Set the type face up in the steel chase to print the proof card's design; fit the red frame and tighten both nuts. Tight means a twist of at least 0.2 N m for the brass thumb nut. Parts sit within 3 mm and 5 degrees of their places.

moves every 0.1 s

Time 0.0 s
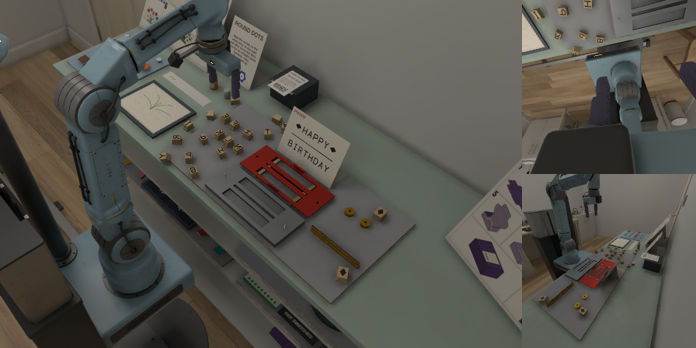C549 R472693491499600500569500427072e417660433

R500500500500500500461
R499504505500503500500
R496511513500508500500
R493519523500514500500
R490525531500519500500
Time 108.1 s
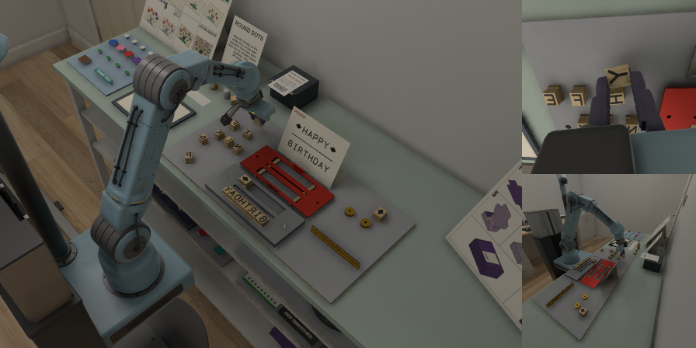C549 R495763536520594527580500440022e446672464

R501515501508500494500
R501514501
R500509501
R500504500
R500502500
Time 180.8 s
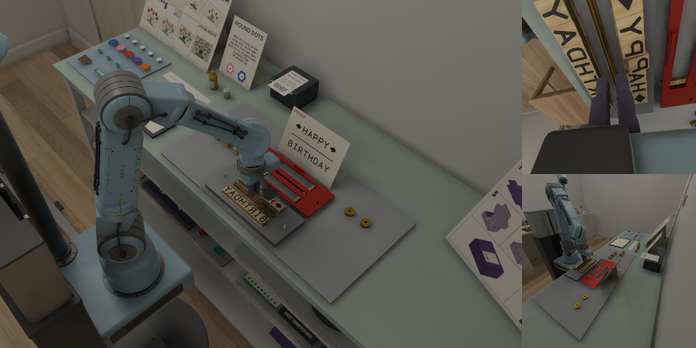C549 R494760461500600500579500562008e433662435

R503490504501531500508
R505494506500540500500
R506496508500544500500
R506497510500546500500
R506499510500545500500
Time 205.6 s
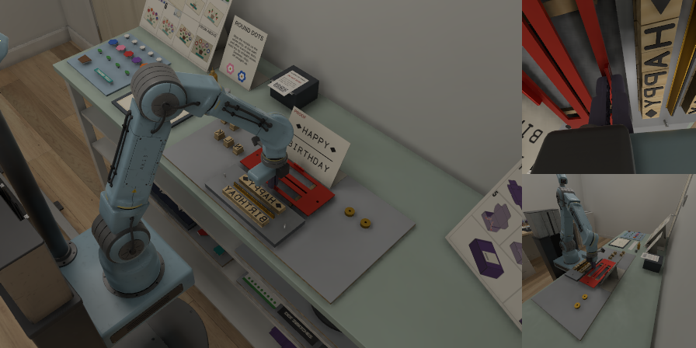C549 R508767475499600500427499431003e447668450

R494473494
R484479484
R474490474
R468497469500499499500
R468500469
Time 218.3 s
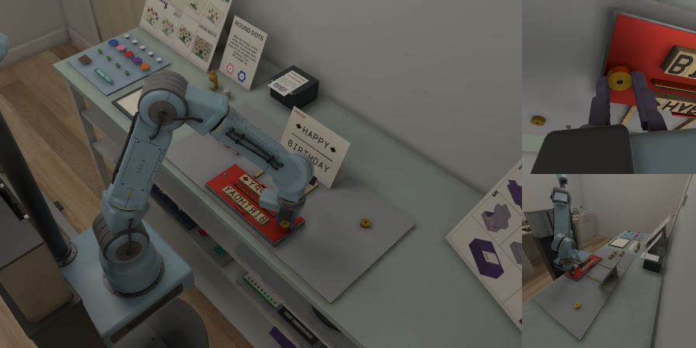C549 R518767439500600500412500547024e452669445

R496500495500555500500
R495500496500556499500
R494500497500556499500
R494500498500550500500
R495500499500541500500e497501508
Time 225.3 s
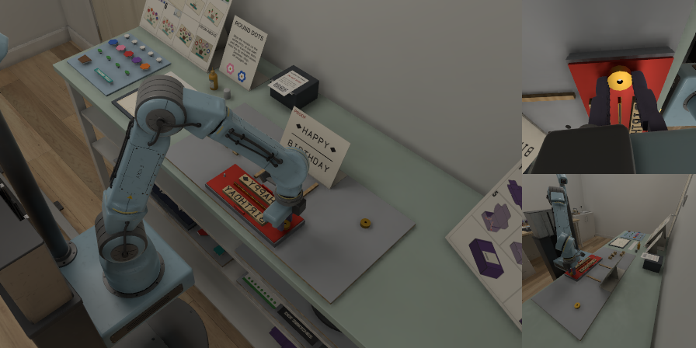C549 R517767442500600499430500428024e451668440

R503501496501556500500e502501505
R502501495501556500500
R501501495501556499500
R500501495501555499500
R498501495501556499500
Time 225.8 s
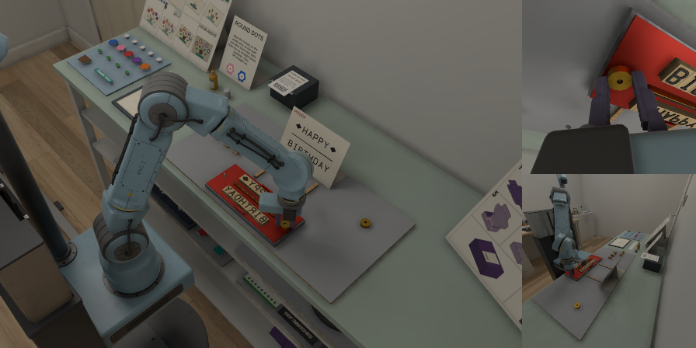C549 R518767439500600500403500525024e452669444

R497501495501557500500
R496501496501558500500
R495501496500558500500
R494501497500558500500
R494501499500552499500
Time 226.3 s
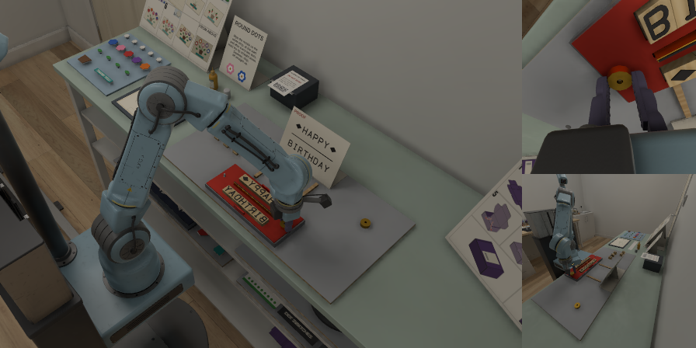C549 R516767437500600500476500597024e451670451

R495501500500542499500
R497501500500525500500
R498501500501509500500
hold
hold
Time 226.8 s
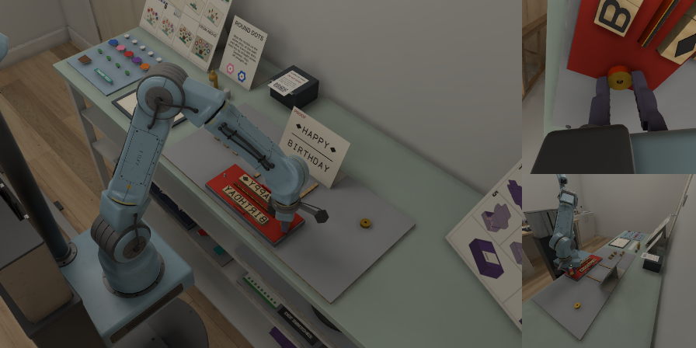C549 R515767437500600500517500598024e450670454

R499500499500500500512
R499500498500497500500
R501500497500484501500
R504500498500469501500
R507500500500455500500
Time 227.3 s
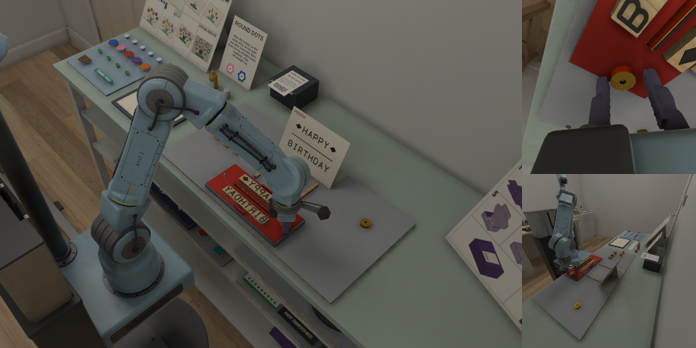C549 R516767436500600500494500600036e450670452

R508500502500445500500
R507500505500442500500
R506500506500441500500
R504500507499442500500
R503500508499441500500
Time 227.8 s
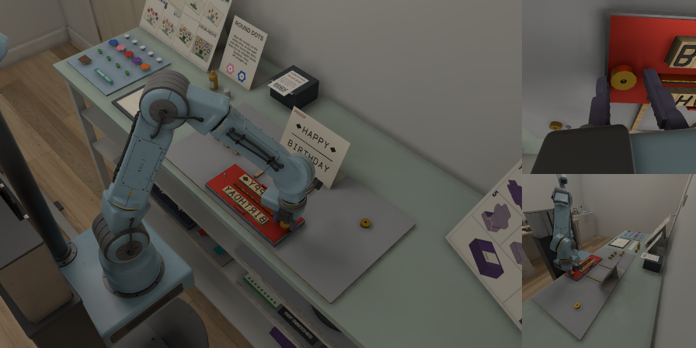C549 R519767438500600500410500543036e452669445

R501500509500442500500
R499500508500443501500
R497500508499442501500
R496500507500443500500
R494500506500443500500
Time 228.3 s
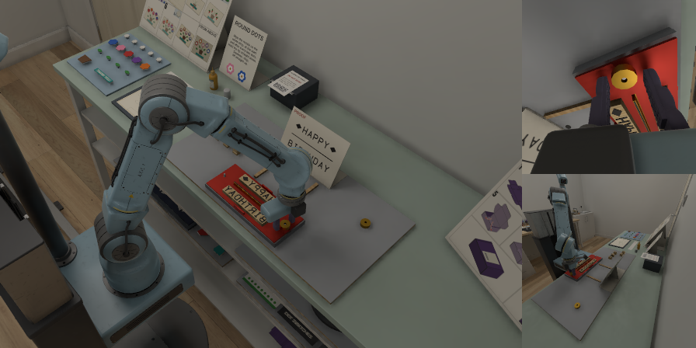C549 R518767443500600500421500439036e452668440

R493500504499444500500
R492500503499445500500
R492500501500447500500
R493500500500447500500
R493500498499447500500
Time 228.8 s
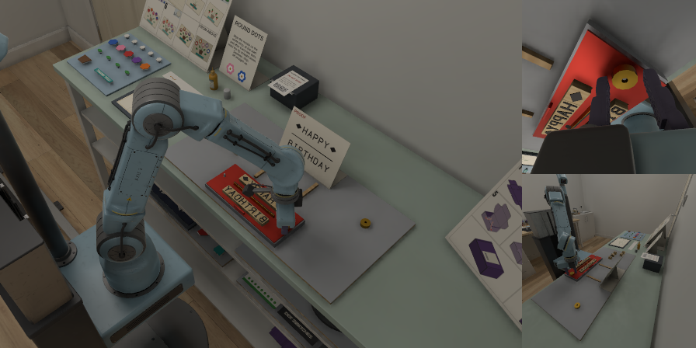C549 R514767444500600500512500401036e449667435

R493500497499448500500
R494500496500448500500e497498488
R495500495500450501500e498499488
R496500493499450500500
R497500493500450500500
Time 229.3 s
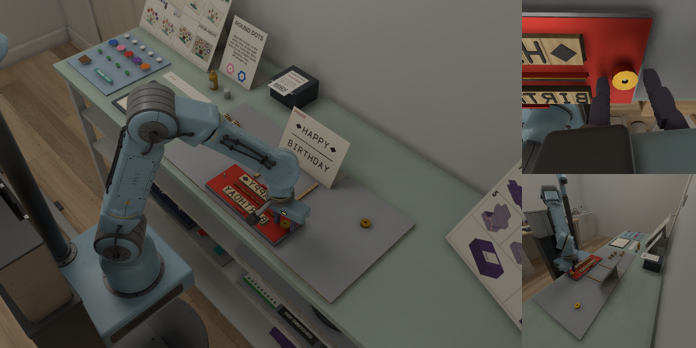C549 R511767441500600500588500453036e448666430

R499500493500449500500
R500500493500450500500
R501500493500449500500
R503500493499450500500
R505500494499449500500
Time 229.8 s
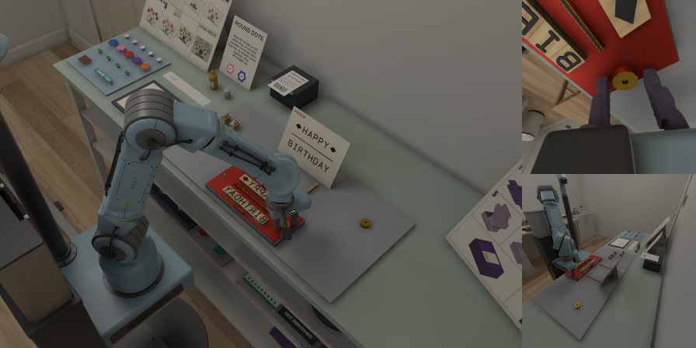C549 R511767438500600500589500545036e448666426

R506500495500449500500
R506500495500451500500
R506500498500455500500
R505500500500463501500
R503500501500478501500
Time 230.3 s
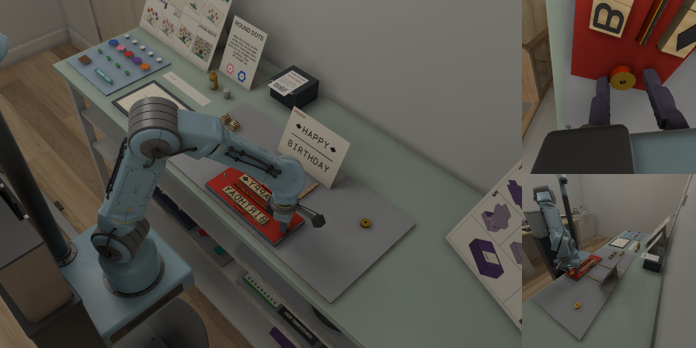C549 R514767436500600500524500597036e451667421

R502500500500492500500
hold
hold
R500501501500501500480
R500501502500503500500
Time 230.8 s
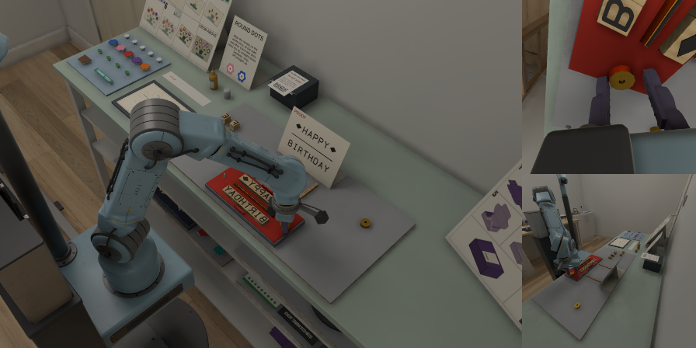C549 R515767436500600500517500599036e451667421

R498500502500516500500
R497500502500531500500
R496500503500542500500
R495500503500549500500
R496500504500552500500
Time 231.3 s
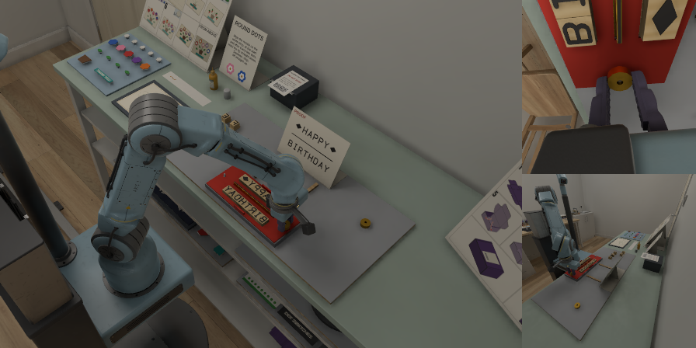C549 R513767437500600500570500571024e450667424

R496500505501551499500
R497500505501550499500
R498500506500551500500
R499500506500551500500
R500500506500550500500
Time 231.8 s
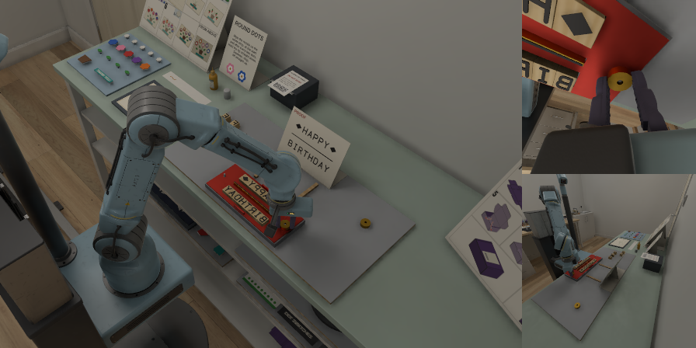C549 R512767440500600500598500483024e449666429

R501500506501550500500
R502500505501550499500
R503500505500550500500
R504500504500551500500
R504500503501552500500
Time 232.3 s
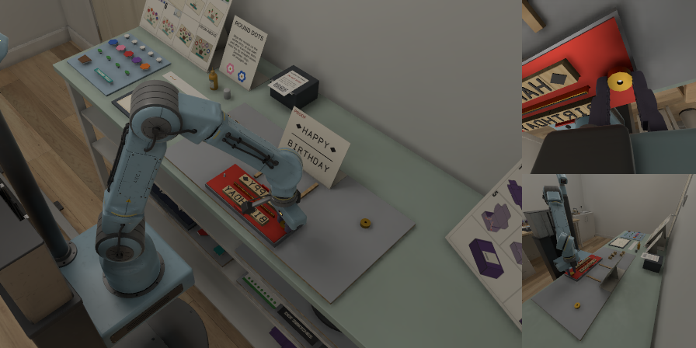C549 R514767442500600500543500410024e449667434

R505500502501553500500e503501505
R505500501501553500500e503501505
R505500500501554500500e503502506
R505500499501554500500
R505500498501556499500
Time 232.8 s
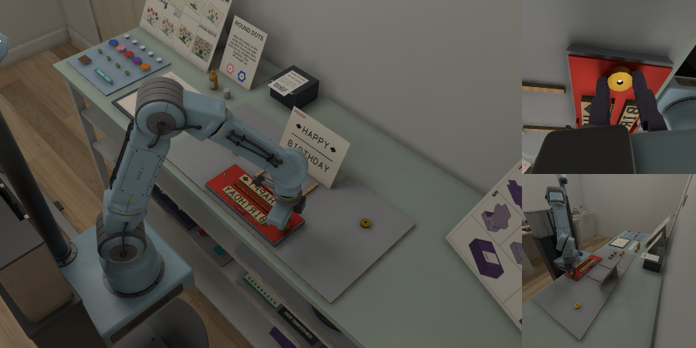C549 R516767442500600500447499415024e451668438

R504500497501556499500
R503500496501555499500
R502500495501556500500
R501500495501556499500
R499500495501557499490
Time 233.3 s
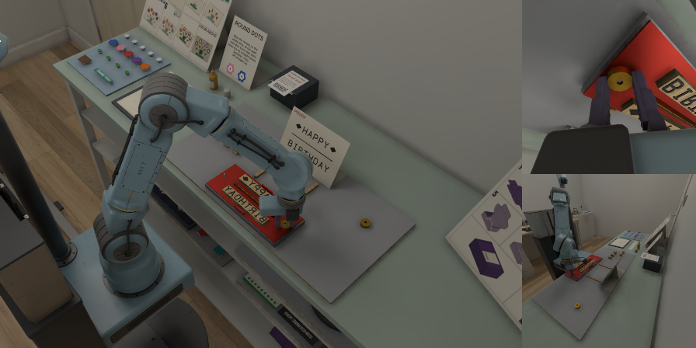C549 R518767440500600500400500504024e452669443

R498500495501558499500
R497500495501558500500
R496500496501559500500
R495500497500558500500
R494500498500556500500
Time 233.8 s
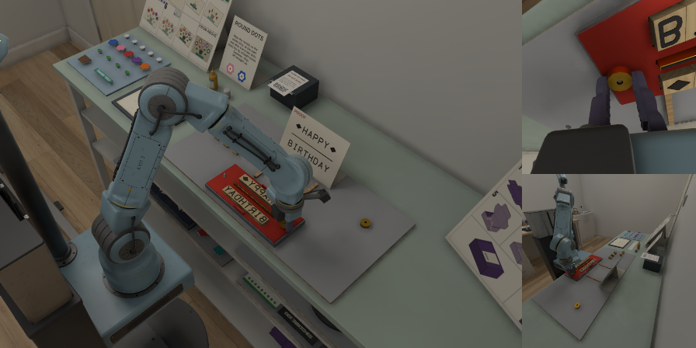C549 R517767437500600500458500591024e451670450

R494500499501550499500
R495500500501540499500e497500508
R497500500500524500500e498500503
hold
R499500501500501500500
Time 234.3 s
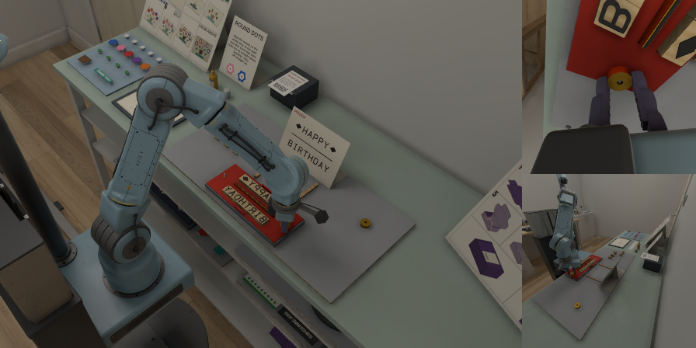C549 R515768437500600500517500599024e450670453

hold
hold
R499500499500500500513
R499499498500497500500
R501499497500484500500
R505500498500468500500
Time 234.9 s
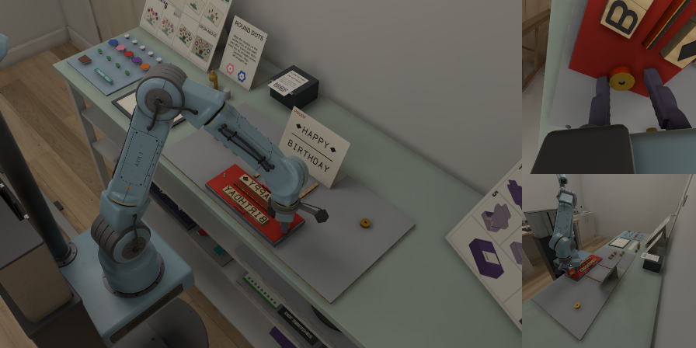C549 R515767436500600500508500600037e450670452

R507500500500455500500
R507500502500446501500
R507500505500442501500
R506500507499441500500
R504500507499442500500
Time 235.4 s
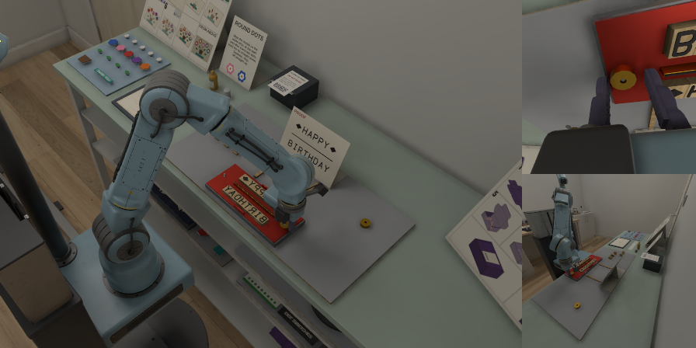C549 R519767438500600500421500562037e452669446

R503500508500442500500
R501500508500442500500
R499500508500441500500
R497500508499441501500
R496500507499442500500
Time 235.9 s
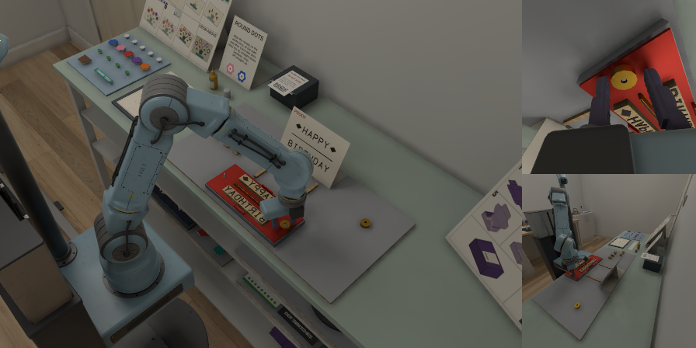C549 R519767442500600500409500458037e452669441

R494500506500443500500
R493500504500444500500
R492500503499445500500
R492500501499445500500
R492500500500446501500
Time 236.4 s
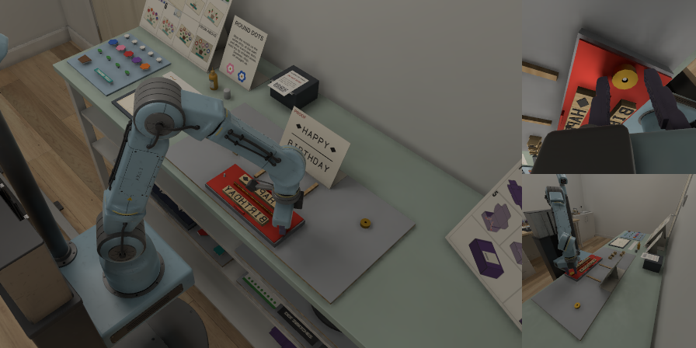C549 R515767444500600500493500400037e450667436

R492500498500447501500
R493500497499448500500
R494500495499448500500
R495500494500449500500
R497500493500450500500
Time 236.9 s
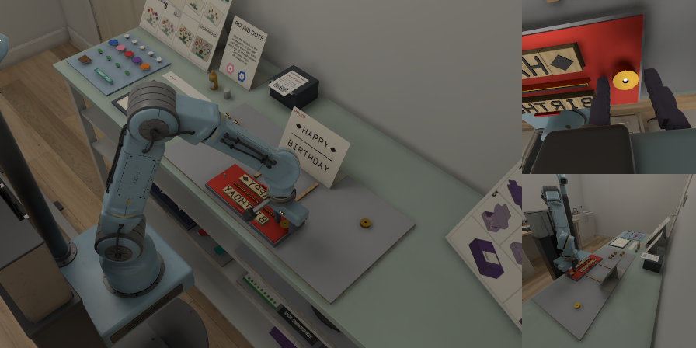C549 R511767442500600500580500440037e448666431

R498500493500450500500
R499500493500449500500
R500500493500450500500
R502500493500450500500e502500488
R503500493500450500500e503501487
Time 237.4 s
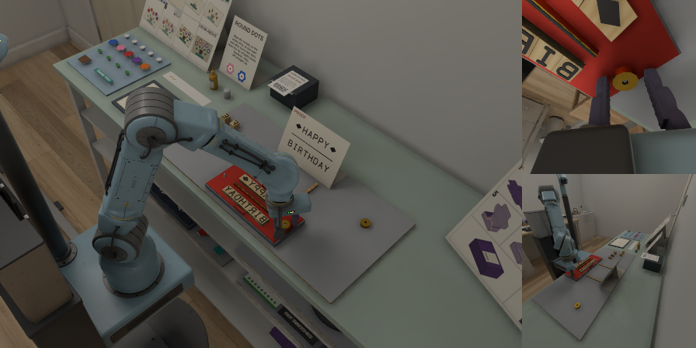C549 R511767438500600500596500530037e448666426

R505500493500450500500
R506500495499449500500
R506500496500451500500
R506500499500456500500
R505500500500464500500
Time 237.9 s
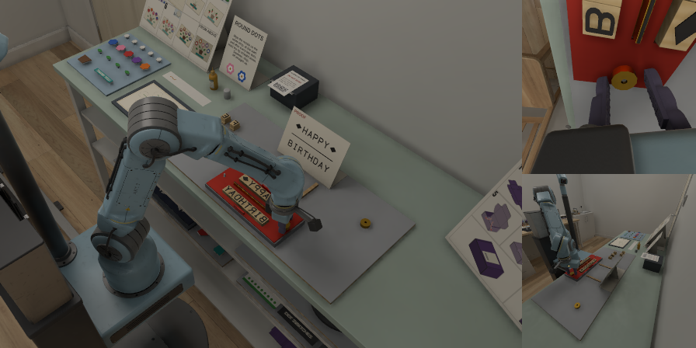C549 R514767436500600500535500594037e450667421

R503501501500479500500
hold
hold
hold
R500499501500500500479
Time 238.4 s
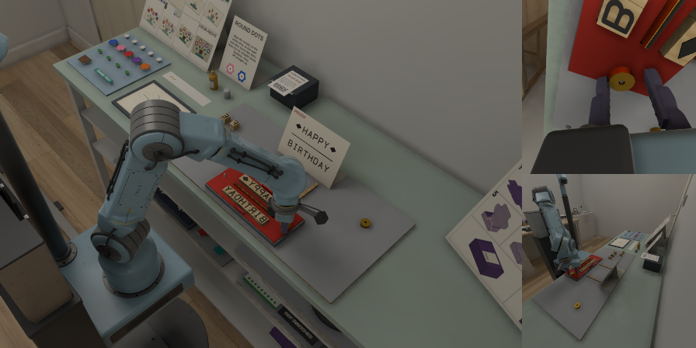C549 R515767436500600500517500599037e451668420

R500499502500503500500
R499500502500514500500
R498501502500528500500
R496501502500541500500
R496501503500549500500
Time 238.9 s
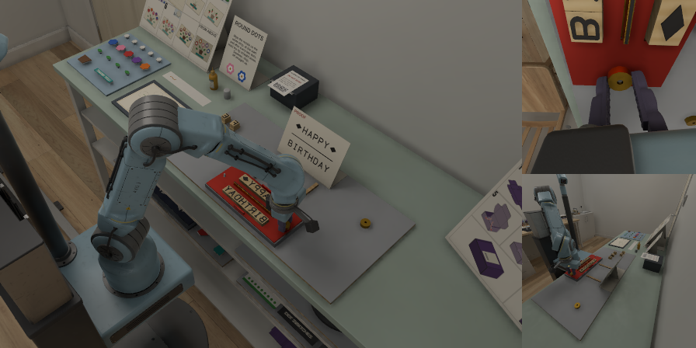C549 R514767437500600500561500579024e450667423

R496501504500551500500
R497501504501551500500
R498501505501551500500
R498501505500550500500
R499501505500551500500
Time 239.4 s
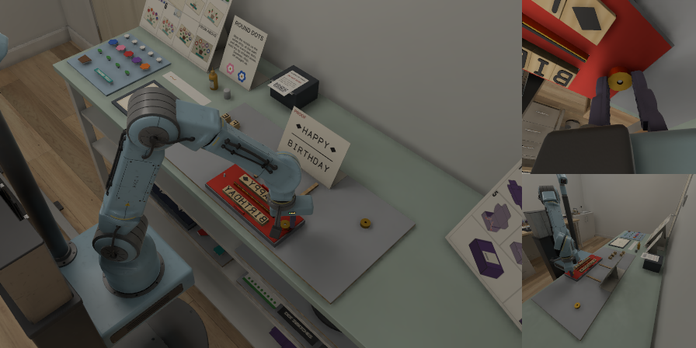C549 R512767440500600500600500496024e449666428

R500501505500551500500
R501501505500551500500
R502501505500551500500
R502501504500551500500
R503501503500551499500
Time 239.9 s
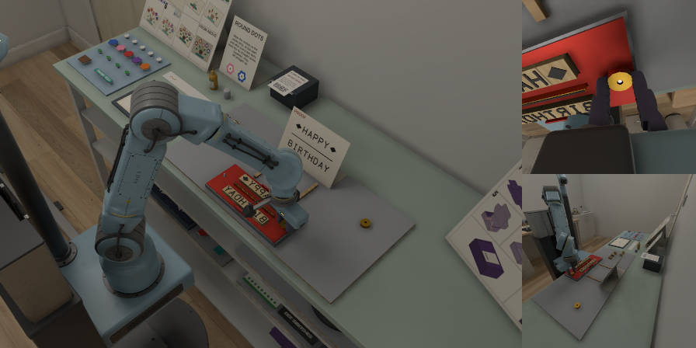C549 R513767442500600500553500415024e449666433

R504501503500553500500
R504501502501553500500
R504501501501553500500
R504501500501555500500
R504501499501555500500
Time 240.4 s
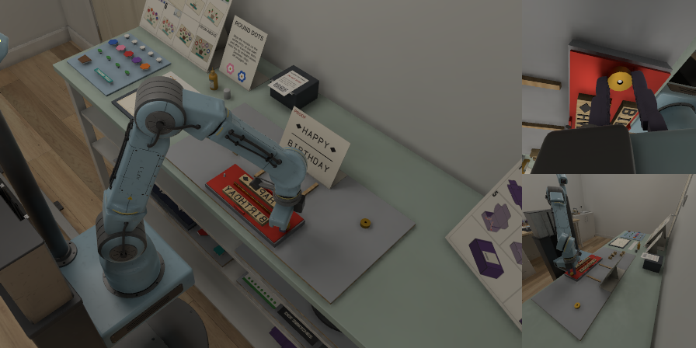C549 R516767442500600499457499410024e451667438

R504501498501556500500
R503501497501556500500
R502501496501556500500e502501505
R501501496501555499500
R500501495501556499500
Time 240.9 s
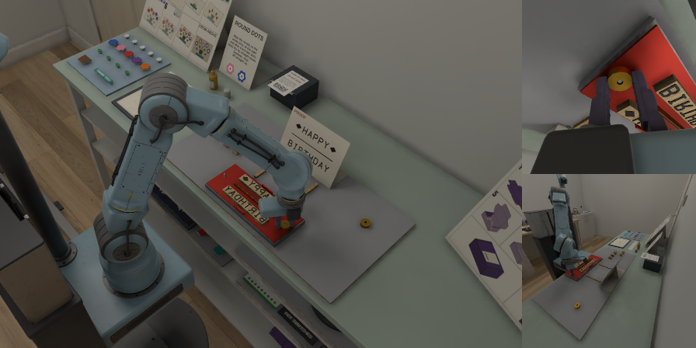C549 R518768440500600499400500493024e452668442

R499501495501556499500
R498501496501556499500
R497501496501555500500
R496501496501556500500
R495501497501556499500
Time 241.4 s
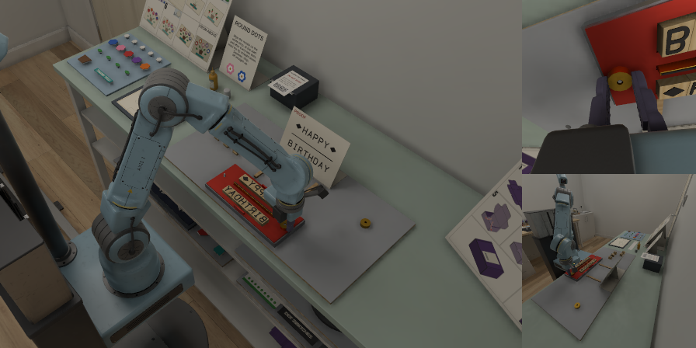C549 R517768437500600500445500583024e452669448

R495501498501556499500
R494501499501554500500
R495501500501547500500
R496501501501538500500
R496501501500532500500e499506520
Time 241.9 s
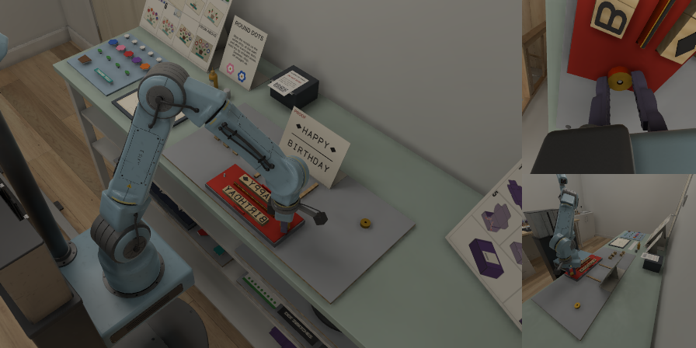C549 R515768437500600500528500596024e450671455

R497501501500528500500e500509527
R498501501500523500500e501510527
R498501501500516500500e501510523
R499501501500509500500
R499500500500504500500
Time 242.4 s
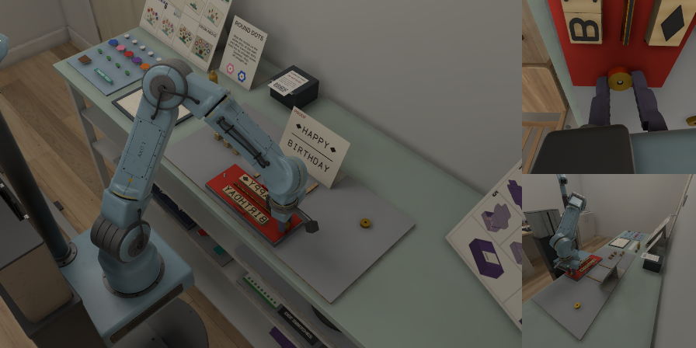C549 R514768437500600500554500584024e450675466

R500501500
hold
R500501500500502500510
R500501500500502500509
hold
R500500501
